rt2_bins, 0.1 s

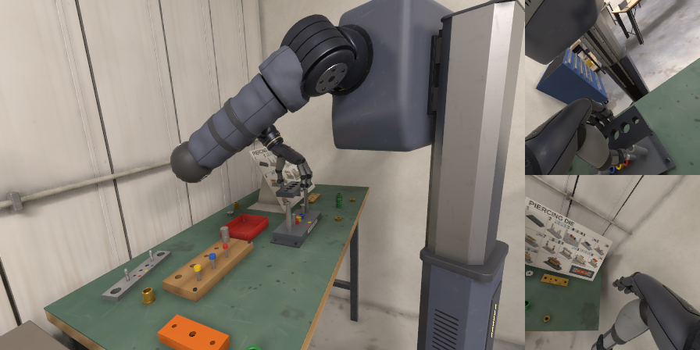R 378 -448 1212, 0 0 -100, 100 0 0, 96, tips 15 -12 123, 21 106 124, 4 106 125, -13 107 122, -28 104 102. L 303 75 1001, 0 1 -100, 92 40 0, 48, tips 15 -15 124, 20 -78 126, 4 -78 125, -13 -78 122, -27 -86 110. Base. Camera -240 598 1206, 78 -59 -21, -62 -78 -8

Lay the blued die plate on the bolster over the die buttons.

0 128 128 128 128 128 128 0 128 128 128 128 128 128 128 128 128 128 128 128 128 128 128 138 114 122 128 128 128 166 128 128 128 128 128 128 128 128 128 128 128 128 128 128 128 128 128 128
